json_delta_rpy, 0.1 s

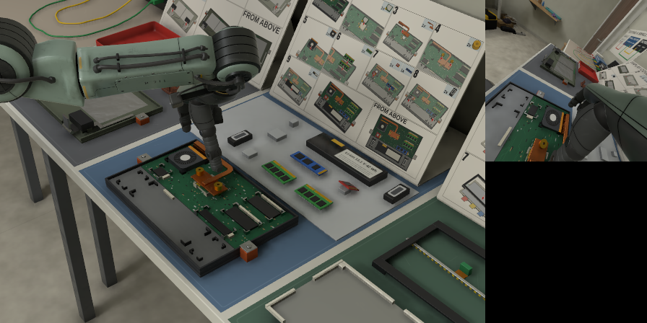R 553 44 59, 0 1 -100, -17 98 1, 83, tips 20 -14 147, 20 125 148, 8 52 90, -13 49 80. Base. Camera 351 -1024 790, 21 79 -58, 96 -27 -3

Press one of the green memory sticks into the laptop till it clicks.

{}
